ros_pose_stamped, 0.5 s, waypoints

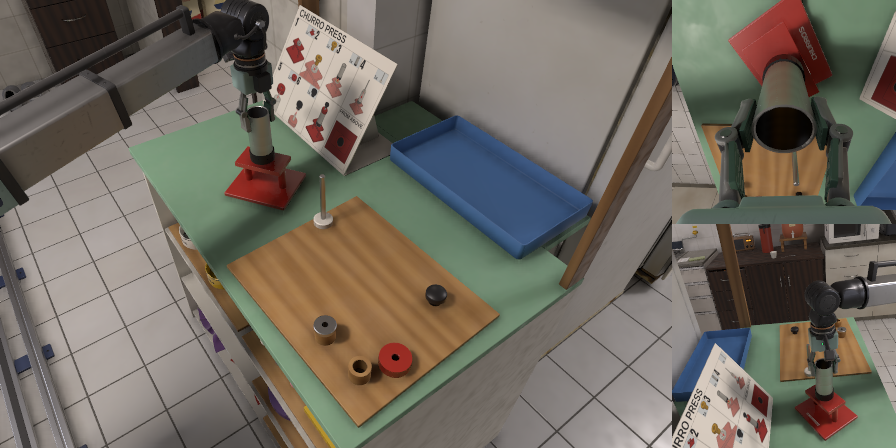R 837 229 197, 0 0 -100, 99 11 0, 51. Base. Camera 415 -660 833, 41 58 -71, 81 -58 0
pose: {position: {x: 0.8373, y: 0.2289, z: 0.1968}, orientation: {x: 0.669, y: 0.744, z: 0.001, w: 0.001}}
gripper: {position: 0.0514}
base: {forward: 0.0000, left: 0.0000, turn_left: 0.000}

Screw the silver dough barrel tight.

pose: {position: {x: 0.8370, y: 0.2281, z: 0.1965}, orientation: {x: 0.966, y: 0.257, z: 0.001, w: 0.001}}
gripper: {position: 0.0374}
base: {forward: 0.0000, left: 0.0002, turn_left: 0.000}
